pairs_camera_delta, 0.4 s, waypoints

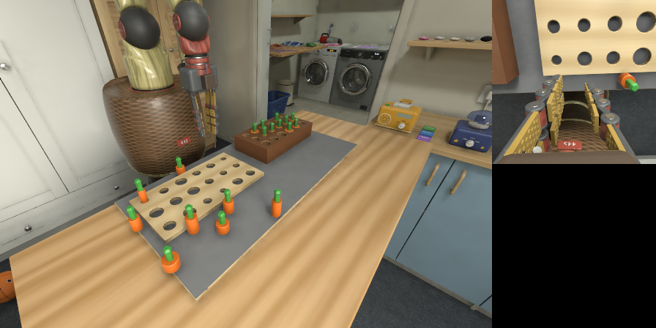R -121 -110 681, 3 83 56, -68 42 -60, 29. Camera 419, -2 -83 -55

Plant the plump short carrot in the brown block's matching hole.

position x=-86 y=+48 z=-38 rotation rx=-0.6 ry=-0.3 rz=+0.7
